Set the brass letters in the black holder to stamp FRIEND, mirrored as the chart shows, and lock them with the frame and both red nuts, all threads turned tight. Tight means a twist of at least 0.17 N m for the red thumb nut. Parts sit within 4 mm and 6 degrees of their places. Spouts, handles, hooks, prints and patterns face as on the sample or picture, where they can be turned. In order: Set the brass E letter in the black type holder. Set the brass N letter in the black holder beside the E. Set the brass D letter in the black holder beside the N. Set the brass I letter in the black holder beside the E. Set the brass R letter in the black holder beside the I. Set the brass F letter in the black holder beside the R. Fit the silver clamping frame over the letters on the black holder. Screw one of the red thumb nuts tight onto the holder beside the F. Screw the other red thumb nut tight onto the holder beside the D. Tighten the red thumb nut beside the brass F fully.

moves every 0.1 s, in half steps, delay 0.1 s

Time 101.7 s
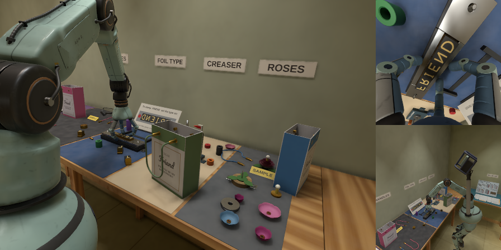C518 R428589477503600499554499584051t500458642i524517634m476517636e430467414

R500500500
hold
hold
hold
hold
hold
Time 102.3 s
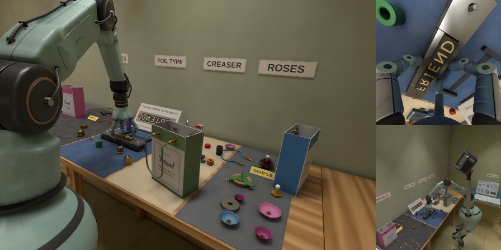C518 R428589477503600499554499584051t500458642i524517634m476517636e430467414

Rt500515495i497494498m500497499
Rt500506499i499496499m499497500
R500500500502502499500t500499501i501500500m500500501
R500498500t500496503i503501500m498501504
R500492500t500494504i505502500m496502506
R500482500t500491505i516508512m488506509
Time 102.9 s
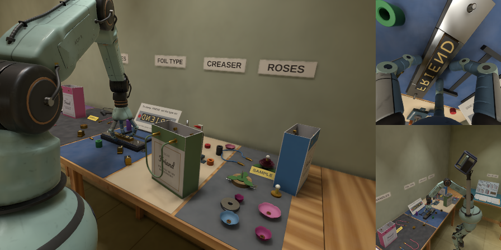C518 R428589477503600500555498584056t500455644i526518634m474518639e430467413

R500464500t500491503i517508511m484507507
R500450500t500496501i515507509m486505504
R499450498t500500499i507502503m491503501
R499458498t500501499
R500470500
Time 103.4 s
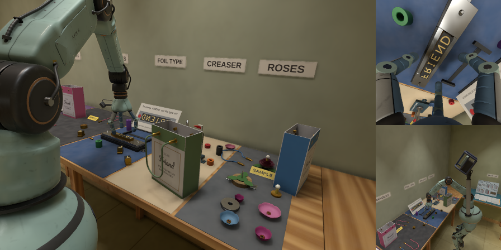C518 R428578476503600500555498584088t500447647i545527647m456526647e430461409

R501482502
R501490502m499500500
hold
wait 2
Rt500498500i501501500m498501500
Rt500491502i507504501m492505501
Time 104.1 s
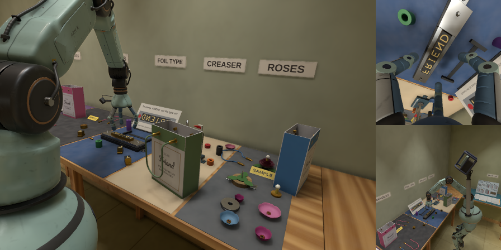C518 R428574477503600500555498584089t500448647i546526647m455526647e430459408

Rt500483502i516509501m483510501
Rt500478501i522512500m479512500
Rt500482499i518510499m482510499
Rt500488498i510506498
Rt500494498
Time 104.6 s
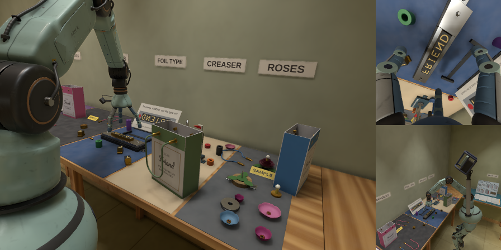C518 R428574477503600500555498584142t500422648i569540647m431540647e430459408

hold
Rt500499500
R505500502500498500500t500513500i490494500m511494500
R515500505
R532498510509498501500t500510499i490495499m508495499
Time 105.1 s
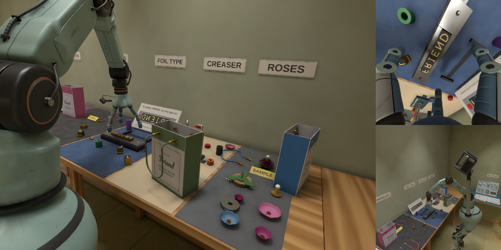C518 R429574477503600500554498584133t500425647i565537647m435537648e431459408

R552496515523496499500t500506499i491495499m508495499
R571494518536492498500t500506500i490494500m509495500
R581496522543486495500t500506500i489494500m510495500
R589494526540482492500t500506500i489494500m510494500
R595492525523480488500t500507500i489494500m510494500
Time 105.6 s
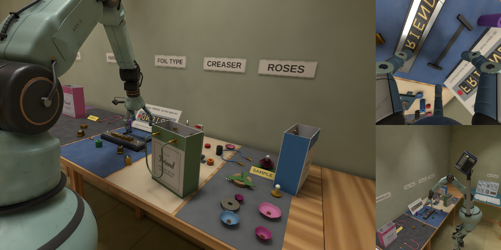C518 R447573483505596528547473584103t500437647i549529646m449529647e438454403

R601494523507480486500t500508500i496497500m510494500
R601494518500480485500t500508500i496497500m504498500
R603494513498480486500t500509500i497498500m504498500
R602492505496482486500t500509500
R601492499496482486500t500500501i495497500m505497499
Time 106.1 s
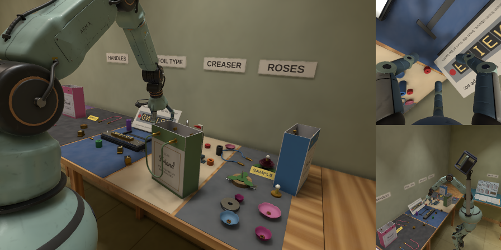C518 R477571488511593534524464590078t500451647i540523646m460523647e451457402

R601494492496482486500t500503500i491495499m510494499
R600494486496482484500i498499500m502499500
R597492479494482485500t500509499i494497499m506497499
R597492472493480488500t500502500i504503501m495503501
R596494466489480489500m495503500
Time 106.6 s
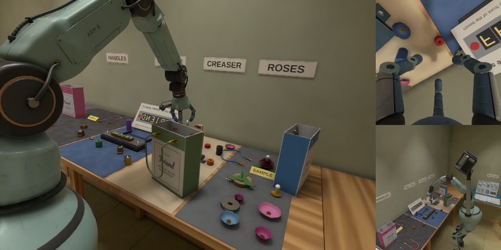C518 R502569484516593532505467594064t500457646i534520646m467520646e460460401

R594496465481482495500
R592500466468484507500m498501500
R581510470466488512500
R565520475473492513500
R542524482482496510500
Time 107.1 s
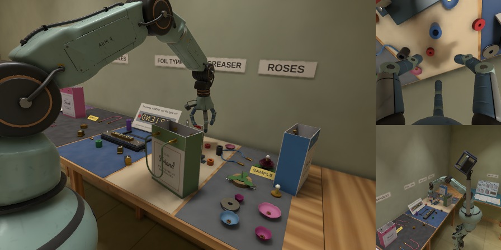C518 R528571474507599510490491599073t500455647i538523647m461523647e476475402

R520524491493498503500
R507516497
R502508499500500500500
hold
hold
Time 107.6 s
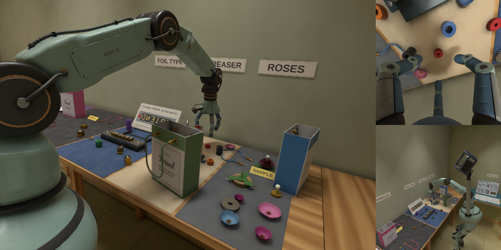C518 R530574472505600507489494599073t500455647i538523647m461523647e478480403

hold
R501508502t500512500i490494500m510494500
R502518504498500501500
R502536506493500505500t500512500i489493500m510494500
R502550506492500506500i495496500
R502554504492500506500t500505500i495497500m505497500
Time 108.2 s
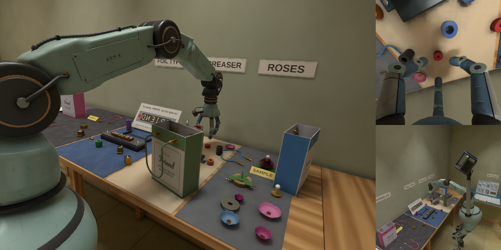C518 R531580473503600504489497599048t500469647i528516647m471517647e479485405

R501550502493500505500t500504500m504497500
R500544500t500504499i495497498m504498499
R500534500t500501500i498499500m502499500
R500522500i499500500
R500512500
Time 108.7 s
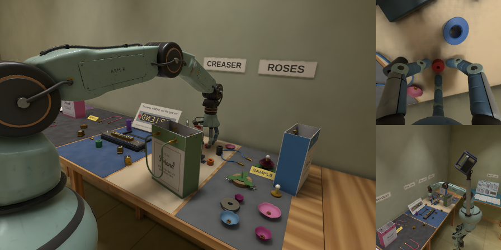C518 R531592473500600500489500599038t500473646i523513647m476514646e482499408

R500506500
hold
hold
hold
Rt500512500i490494500m510494500
Rt500504499i496497499m504497499
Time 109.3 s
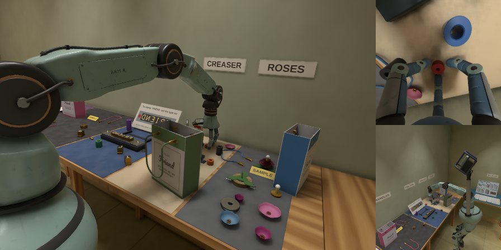C518 R531593473500600500489500599037t500473647i523514647m477514647e482500408

Rt500504500i497498500m503498500
Rt500505500i495497500m505497500
Rt500504500i496498500m504498500
Rt500501500i498499500m502499500
Rt500505497i493496496m507496496
Rt500511495i487492493m513493493
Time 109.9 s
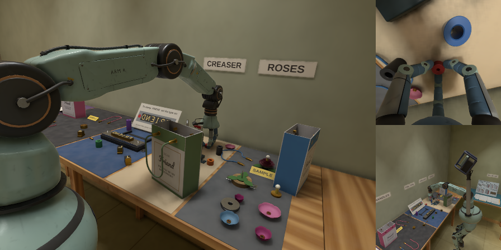C518 R531593473500600500489500599023t500481647i517510647m483510647e482499408

Rt500514493i483490490m517490490
hold
Rm515491491
Ri485490491
Rm515490492
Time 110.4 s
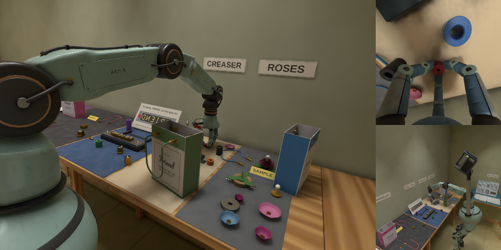C518 R531593473500600500489500599020t500482646i515509646m484509646e482500408

hold
hold
R500488500t500518490i478486485m521486486
R500472500t500520489i476485483m524485484
R499446503502500499500t500521489i476485483
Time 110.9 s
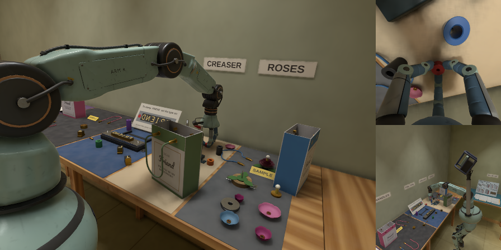C518 R531591473500600500489500599019t500482646i515509646m484509646e482499408

R496426506507498495500m524485484
R486414514522490484500
R476414521534480473500
R462422533534468468500
R453438548527456471500
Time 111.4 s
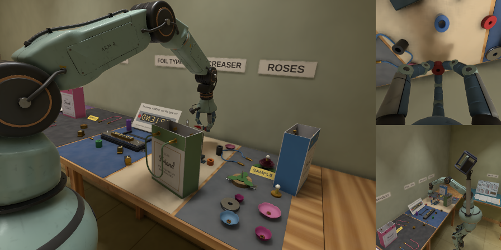C518 R527570478514597519477484596019t500482646i515509646m485509646e475475403

R448456563512448478500
R442466570499446483500
R433468567492444486500
R424466556492442486500
R418462537492442486500
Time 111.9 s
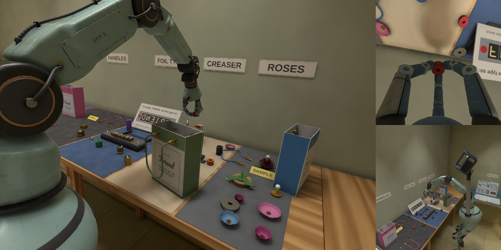C518 R509558497517593533427489568019t500482646i515509646m485509646e463465404

R415456519492444486500i477484484m524484484
R415454494492444486500
R417454474493444483500
R423456456493444483500
R426458447491442484500
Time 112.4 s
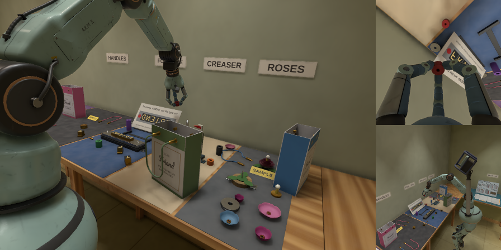C518 R488547495514593535404504526019t500482646i515509646m485509646e454455400

R429462439491444484500
R428468437491444484500
R427476435491442484500
R426486433491442484500
R426504433491444484500m523483484
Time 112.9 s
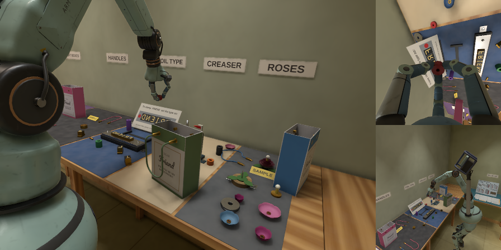C518 R468538478510593535406521472019t500482646i515509646m485509646e444439384

R430522436492444486500
R437546444494442485500
R447566451494442485500
R459580465488444486500
R471586477478448490500
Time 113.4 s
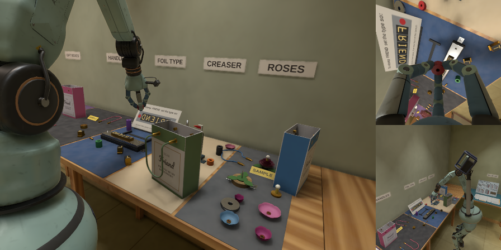C518 R450552462506595532443529423019t500482646i515509646m484509646e438434378

R481592486466456497500
R489590494455466501500
R495582498462480503500
R497572499476488504500
R499550498488496503500
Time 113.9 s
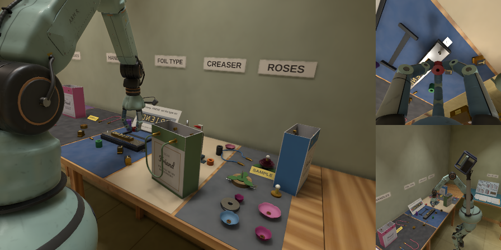C518 R447573459501600503467503406019t500482646i515509646m484509646e440447395

R500530500
R500514500500500500500
Ri478483484
hold
hold
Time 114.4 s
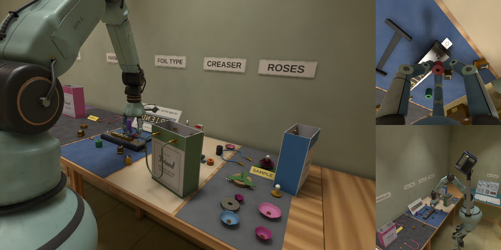C518 R447579459500600500468500405019t500482646i515509646m485509646e441452401

R503500501
R505502502
R507504501
R507504501
R509502501
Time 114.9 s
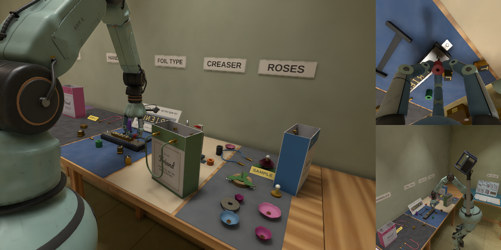C518 R448580459500600500468500405019t500482646i515508646m485509646e441453401

R508502499
R506504500
R507504501m522483484
R507504501
hold
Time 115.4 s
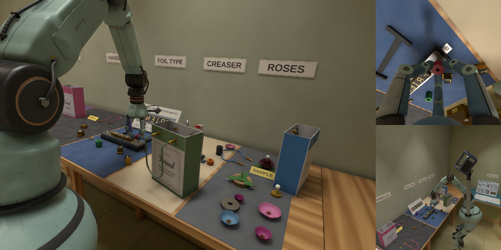C518 R450581459500600500468500405019t500482646i515508646m485508646e442453401

R500504500
R500506500
R500508500
R500508500
R500508500
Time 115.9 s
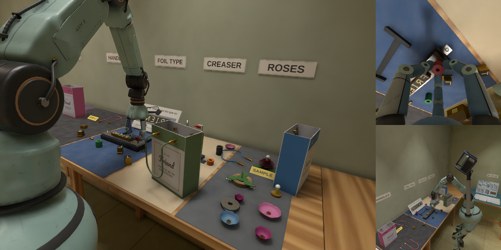C518 R450582459500600500468500405019t500482646i515508646m485508646e443454402

R500508500
R500508500
R500510500
R500512500
R500510500
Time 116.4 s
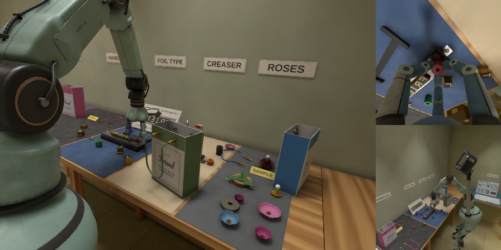C518 R450584459500600500468500405019t500482646i515508646m485508646e443455403

hold
R501504502
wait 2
R501504502500530500500
R501502502500562500500t500522488i478484485m521482484
R501500502500584500500
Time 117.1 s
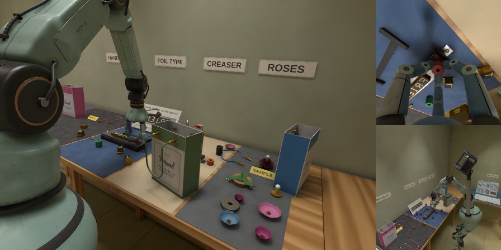C518 R450585459500600500454500411019t500482646i515508646m485509646e443456403

R501500502499600498500
R501500502500606500500
R501500502500608500500
R501500502500608500500
R501500502500608500500
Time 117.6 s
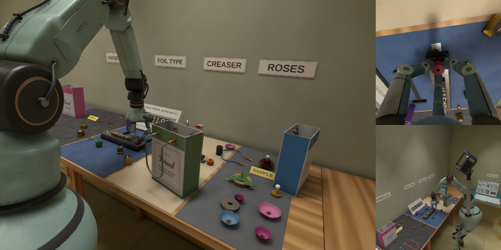C518 R450585459500600500403500475019t500482646i515509646m485509646e443456403

R503500501500606500500
R503500501500606500500
R502500499500606500500
R502500499500606500500
R502500499500608500500
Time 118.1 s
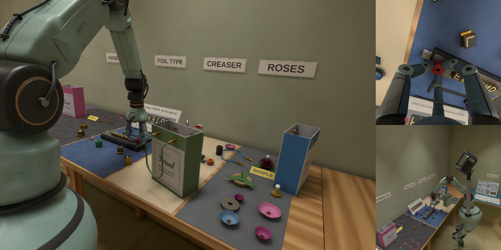C518 R450585459500600500426500567019t500482646i515508646m485509646e443456404

R502500499500608500500
R502500499500608500500
R502500499502608499500
R502500499502606499500
R499500498500606500500
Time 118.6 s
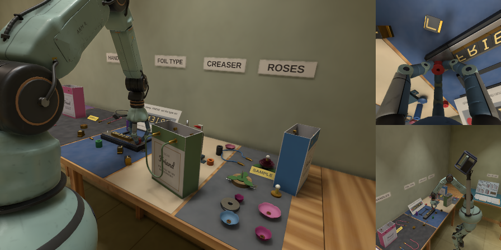C518 R450585460500600500517500599019t500482646i515508646m485509646e443456404

R499500498500606500500
R500500500500606500500
R499500498502606499500
R499500498502606499500m520481485
R500500500500606500500
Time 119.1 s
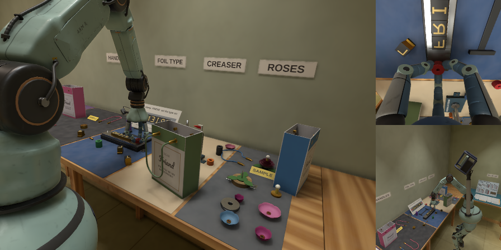C518 R450585460500600500596500530019t500482646i515508646m485509646e443456403

R500500500500604500500
R498500501499604498500
R498500501499606498500
R498500501500606500500
R498500501502604499500
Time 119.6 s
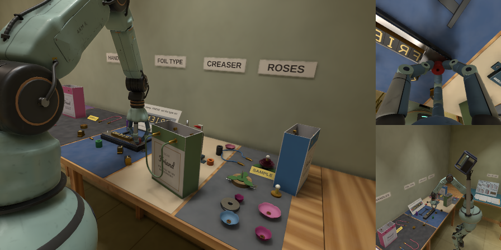C518 R450585459500600500583500444019t500482646i515509646m484508646e443456404

R498500501501604497500
R498500501499600498500
R498500501500562500500
hold
R499500503500504500500
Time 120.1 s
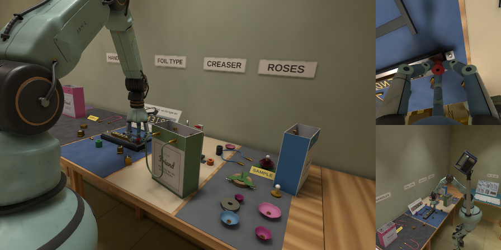C518 R450585459500600500512500401019t500482646i515509646m484508646e443456404

hold
hold
R499500503500498500500t500517491i484487490m517487489
R499500503500496500500t500506497i494495497m506495497
R501500502500494500500t500499500i501500500m499500500
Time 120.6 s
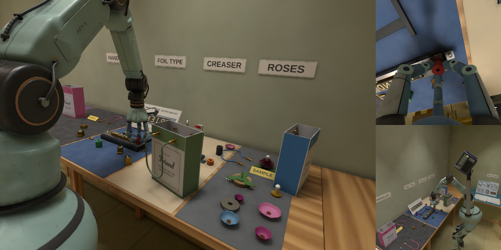C518 R450585459500600500510500401020t500482646i515509646m484509646e443456404

R500500500500486500500t500497500i502501500m497501500
R498500501500464500500t500496500i504502500m496502500
R498500501500440500500
R500500500500418500500t500498500m498501500
R502500499500404500500
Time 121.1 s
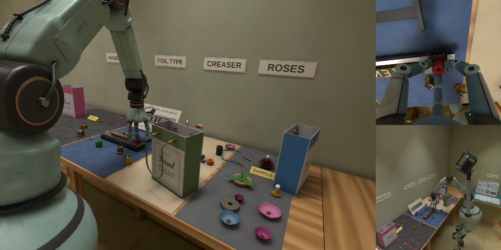C518 R450585459500600500543500410029t500477646i519511646m480511646e443456404

R502500499498396501500t500499500i501501500m499501500
R500500500498396501500t500499500
R500500500500396500500
R500500500501396502500i501500500
R500500500501396502500
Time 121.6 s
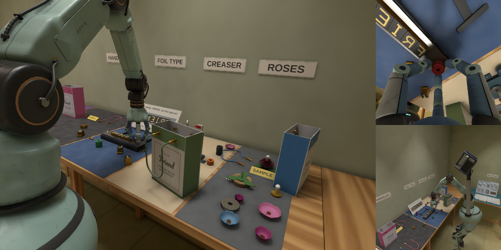C518 R450585459500600500599500485032t500476646i520512647m479512646e443456404

R500500500500394500500
R500500500500396500500
R500500500498396501500
R500500500498396501500
R500500500500394500500
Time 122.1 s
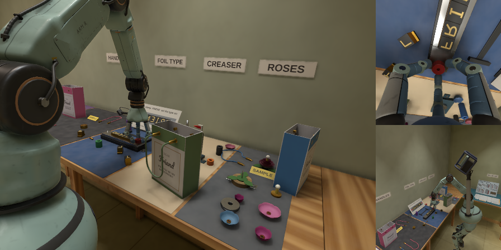C518 R450585459500600500567500575032t500476646i521512647m479512646e443456404

R500500500500394500500
R500500500500396500500
R500500500500396500500
R500500500500394500500
R500500500498396501500
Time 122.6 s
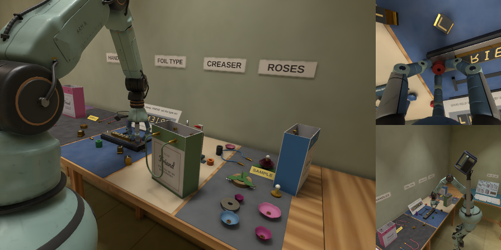C518 R450585459500600500474500596032t500476646i521512647m479512646e443456403

R500500500498396501500
R500500500500394500500
R500500500500394500500
R500500500500396500500
R500500500500396500500
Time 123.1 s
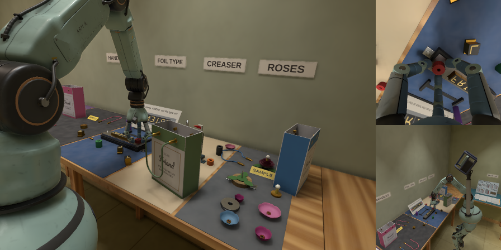C518 R450585459500600500405500531032t500476646i521512647m479512646e443456403

R500500500500394500500
R500500500498396501500
R500500500498394501500
R500500500500396500500
R500500500501396502500
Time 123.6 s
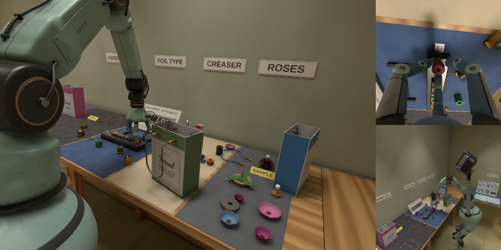C518 R450585459500600500422500437032t500476646i521512647m479512646e443456404

R500500500500402500500
R500500500500438500500
R500500500500478500500
R500500500
hold
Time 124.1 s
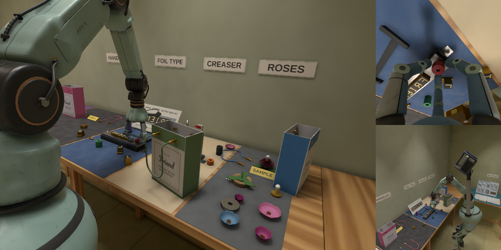C518 R450585459500600500469500405032t500476646i521512647m479512646e443456404

R500500500500502500500t500504500i496498500m504498500
R500500500500504500500
R500502500500510500500t500504500i496498500m504498500
R500502500500532500500t500504500i496497500m504498500
R500500500500556500500t500499500i496497500m504498500
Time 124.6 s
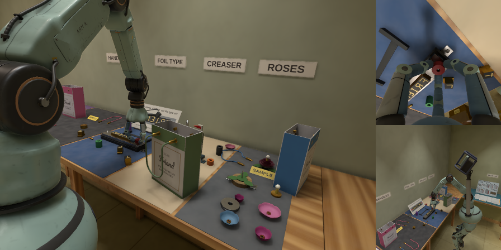C518 R450585459500600500462500407024t500480646i517510647m482510647e443456404

R499500498500578500500t500503499i495498498m505497498
R500502500500596500500t500512494i485493491m514491491
R500502500500604500500t500519490i476488484m523486484
R500500500500606500500t500520490i475487483m525485483
R498498501500606500500
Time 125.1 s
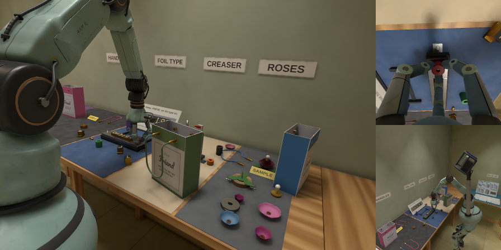C518 R450585459500600500406500465019t500482645i516507646m485510646e443456404

R500498500499606498500
R500498500499606498500i475489484
R500498500500604500500
R500498500502606499500
R500498500502606499500
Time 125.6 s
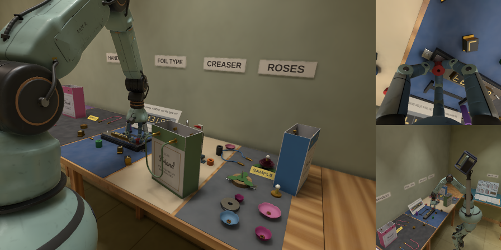C518 R450585459500600500420500560019t500483645i516507646m485510646e443456404

R501498502500604500500
R501498502500604500500
R500498500500606500500
R500498500500606500500
R502498499500606500500
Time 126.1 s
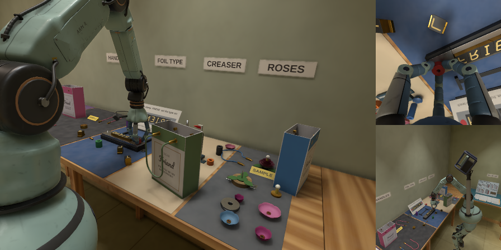C518 R450585459500600500506500600019t500483646i516507646m485510646e443456404

R502498499500606500500t500518490i474490484
R502498499500606500500
R502498499500606500500
R502498499501606497500
R502498499499604498500
